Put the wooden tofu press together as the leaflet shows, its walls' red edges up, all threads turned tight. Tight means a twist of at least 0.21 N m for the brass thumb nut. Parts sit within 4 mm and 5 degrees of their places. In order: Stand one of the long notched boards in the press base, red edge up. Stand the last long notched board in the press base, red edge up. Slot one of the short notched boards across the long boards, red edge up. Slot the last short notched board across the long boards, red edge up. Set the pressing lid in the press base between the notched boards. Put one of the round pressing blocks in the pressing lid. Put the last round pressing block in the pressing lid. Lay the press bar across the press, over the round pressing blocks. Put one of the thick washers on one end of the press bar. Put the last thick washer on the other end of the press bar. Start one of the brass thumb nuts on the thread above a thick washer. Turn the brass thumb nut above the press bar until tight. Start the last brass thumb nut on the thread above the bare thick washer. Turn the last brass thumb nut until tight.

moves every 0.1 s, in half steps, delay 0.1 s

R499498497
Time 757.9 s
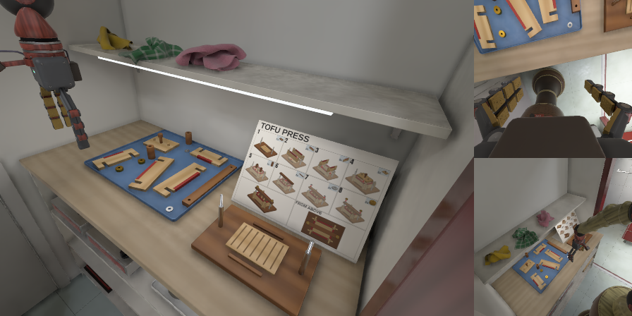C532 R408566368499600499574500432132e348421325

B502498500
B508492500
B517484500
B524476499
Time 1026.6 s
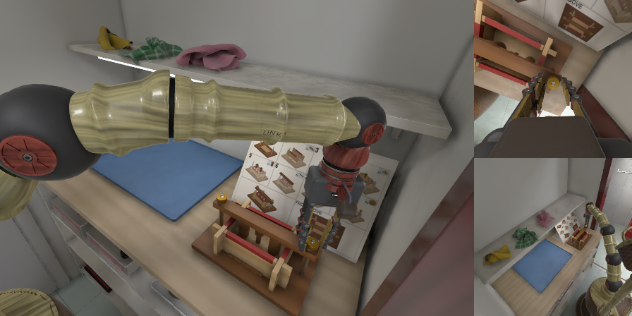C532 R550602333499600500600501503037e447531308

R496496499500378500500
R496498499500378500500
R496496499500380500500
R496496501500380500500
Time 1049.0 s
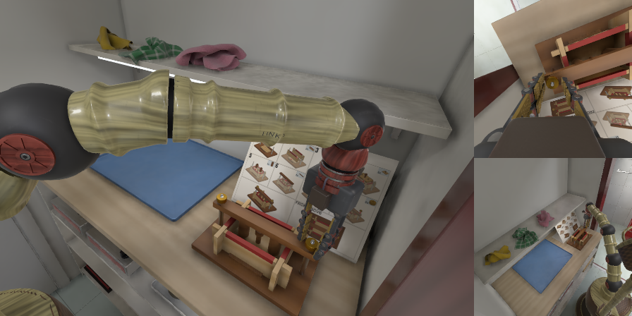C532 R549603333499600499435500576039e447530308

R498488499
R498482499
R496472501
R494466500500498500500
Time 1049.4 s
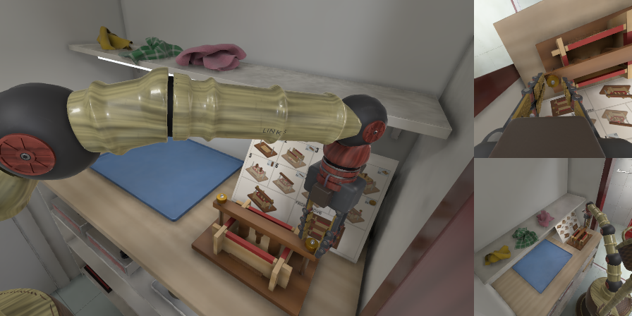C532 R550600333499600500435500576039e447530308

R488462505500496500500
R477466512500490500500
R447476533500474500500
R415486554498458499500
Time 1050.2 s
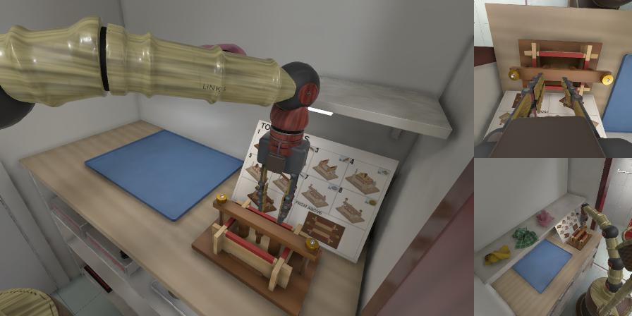C532 R525593349500600499409501542039e429518311

R384498572499442502500
R389498569501446503500
R413502554501458503500
R442506536501470503500
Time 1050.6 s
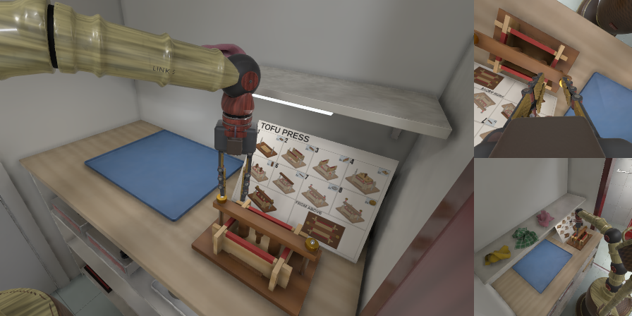C532 R501593364501600498400501503039e412511312

R472510516
R492506504501496503500
R499504497
R501498498500500500500
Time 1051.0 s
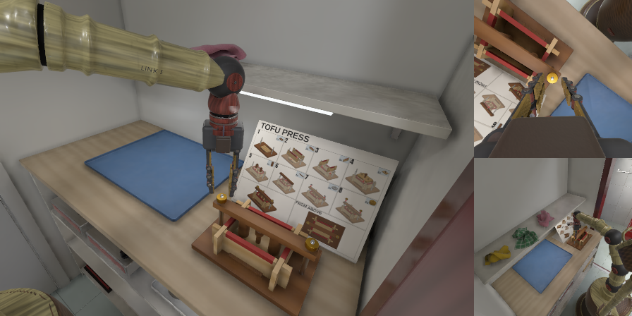C532 R496596367500600498400500493039e408510312

hold
R498496499
hold
hold
hold
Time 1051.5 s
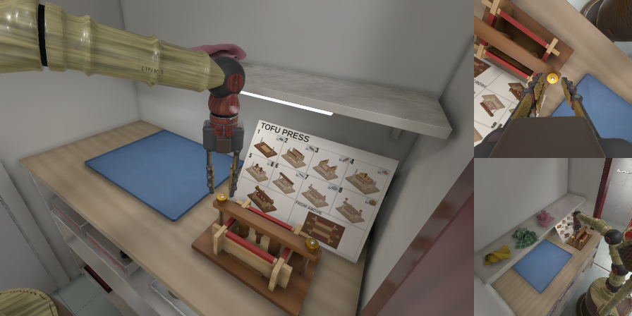C532 R496596367500600498400500493039e408510312

hold
R499498497
R501498496
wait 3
R498508499
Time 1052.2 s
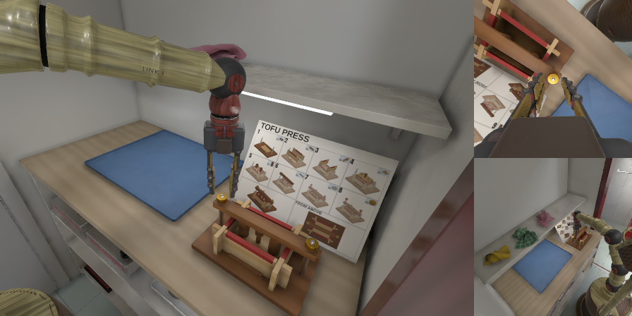C532 R497596367500600498400500493039e409510312

R498520499502500501500
R498530499
R499530497
R498518499
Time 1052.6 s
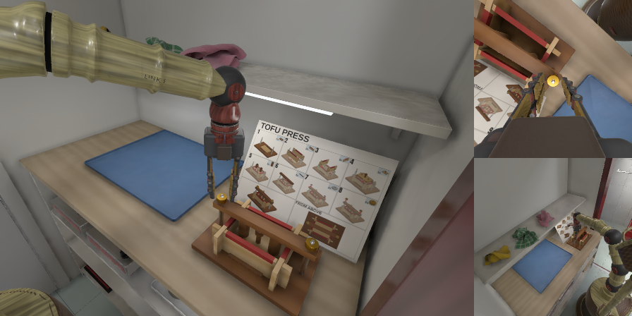C532 R497601367499600499400499493039e409511312

R498504499
hold
hold
R499496497501500498461
hold
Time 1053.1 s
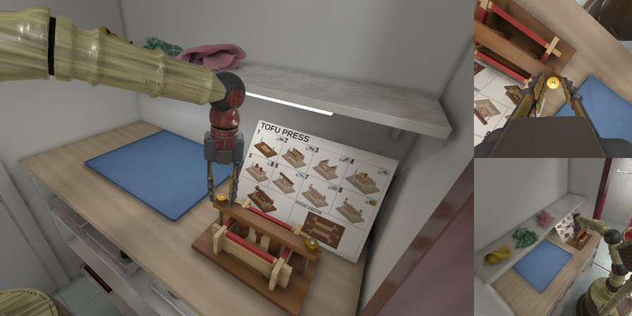C532 R497603367500600499400499493039e410511313

hold
hold
hold
hold
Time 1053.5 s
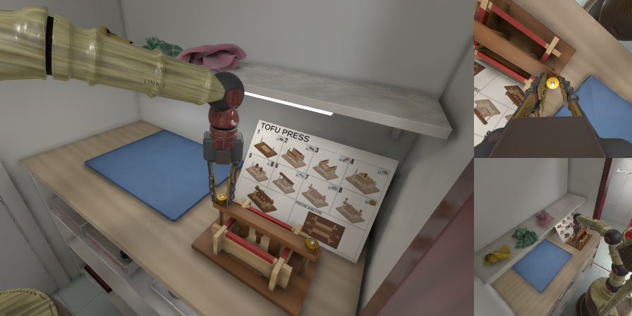C532 R496603367500600499400500493028e409511312

hold
hold
R500498500500500500500
hold
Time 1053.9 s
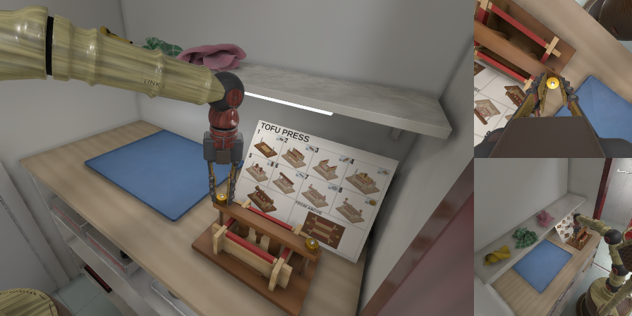C532 R496603367500600499400500493027e409511312

R500498500500518500500
R500498500500550500500
R501498498500574500500
R501498498503582499500
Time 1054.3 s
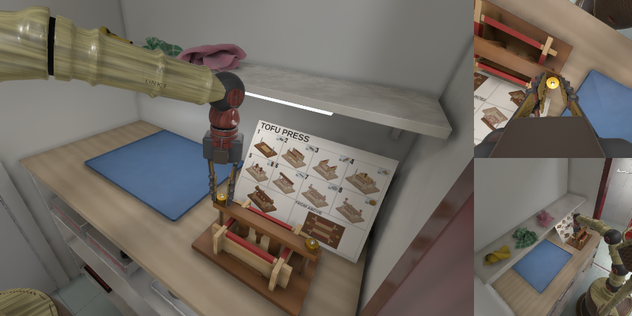C532 R497603367499600499402500522028e410511313

R499498497501570498500
R500498500501548498500
R500498500500524500500
R501498498500510500500
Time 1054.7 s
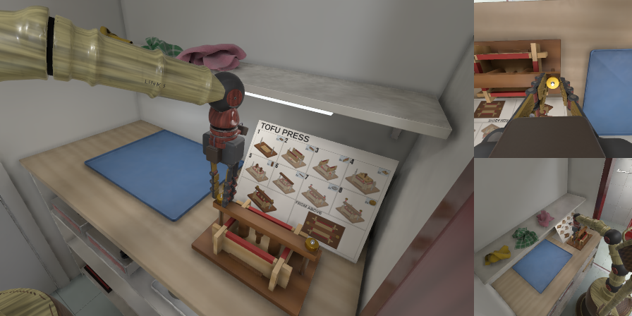C532 R496603367500600499416500554028e410511313

hold
hold
R501498498500502500532
hold
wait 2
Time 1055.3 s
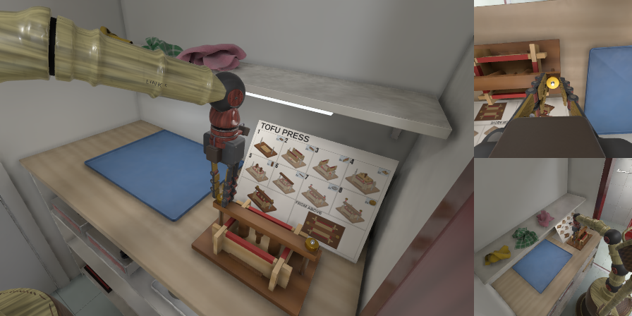C532 R496603367499600499417500556028e410511313

hold
hold
hold
hold
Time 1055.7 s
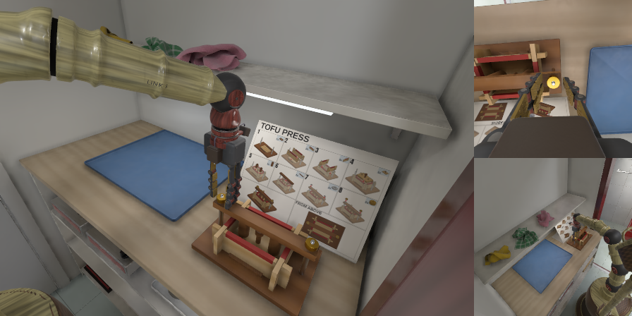C532 R497603367499600499417500556051e410511313

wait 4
R498496499
R498494499
hold
R499488497
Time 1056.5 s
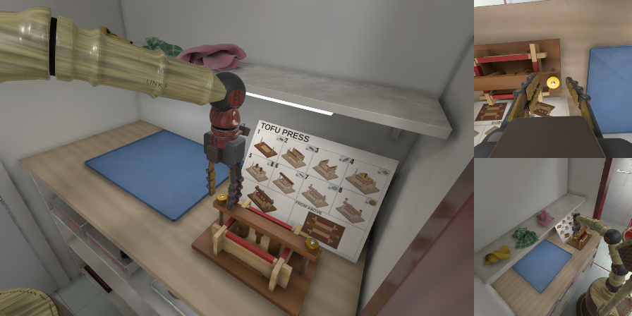C532 R497603367499600499417500556060e410511313

R497478497
R491462495
R483452488
R461444472
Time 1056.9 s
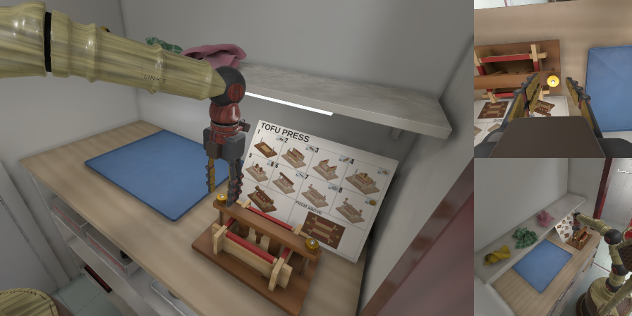C532 R496599367499600499417500556060e409510312

R434440457
R417438445
R413442444
R429454454
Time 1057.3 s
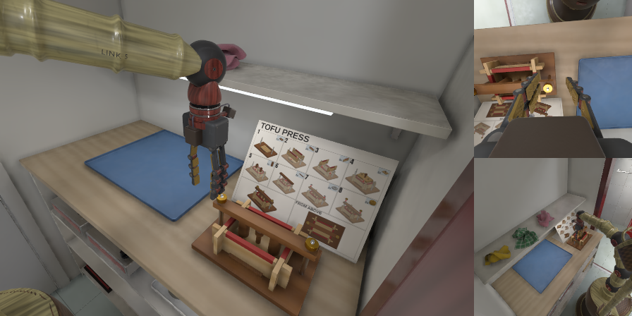C532 R484587359500600499417500556060e396505304

R453468470
R478484484499500502500
hold
R499498497
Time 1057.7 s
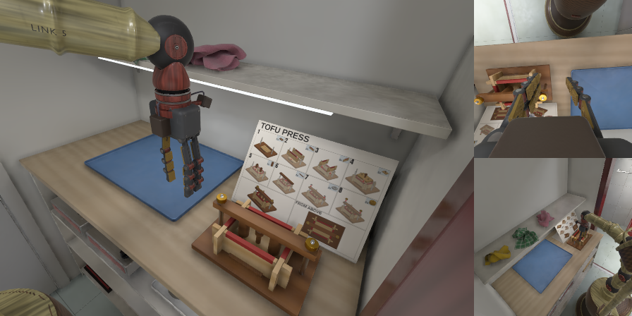C532 R473580352500600499417500556060e385503297

hold
hold
hold
hold
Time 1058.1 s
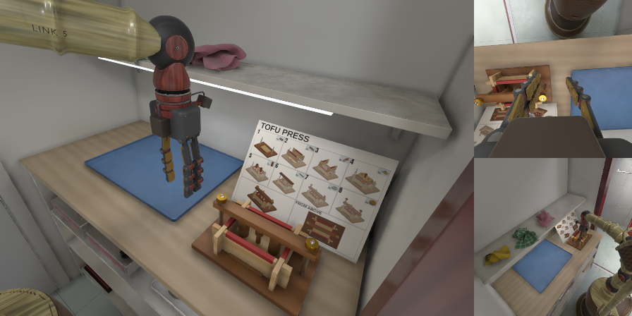C532 R473580352500600499417500556060e385503297

hold
hold
hold
hold
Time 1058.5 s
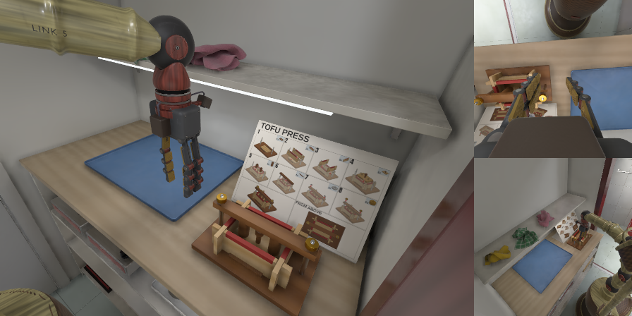C532 R473580352500600499417500556060e385503297

hold
hold
hold
hold
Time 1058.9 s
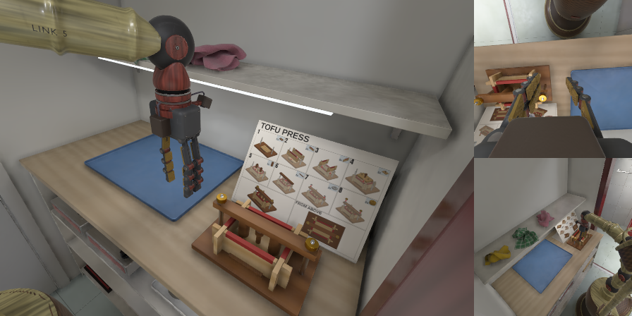C532 R473580352500600499417500556060e385503297

done
